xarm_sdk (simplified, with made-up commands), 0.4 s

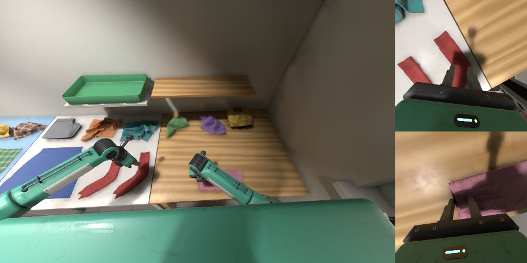R 389 -38 18, 0 -9 -100, -10 -99 9, 34. L 462 318 123, 18 -17 -97, -65 -76 1, 31. Base. Head -3 52. Camera 129 -2 792, 62 -3 -78, -5 -100 0
right.set_servo_cartesian([389.1, -37.9, 17.9, 174.9, -0.5, -5.7])
right.set_gripper_position(262)
left.set_servo_cartesian([461.8, 318.5, 123.3, 179.2, -14.5, -40.4])
left.set_gripper_position(238)
base.move(0.0, 0.0, 0.0)
head.move(-2.9, 51.6)

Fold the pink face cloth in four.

right.set_servo_cartesian([388.8, -39.1, 14.5, 174.9, -0.5, -5.7])
right.set_gripper_position(224)
left.set_servo_cartesian([461.9, 318.5, 123.1, 179.2, -14.4, -40.3])
base.move(0.0, -0.1, 0.0)
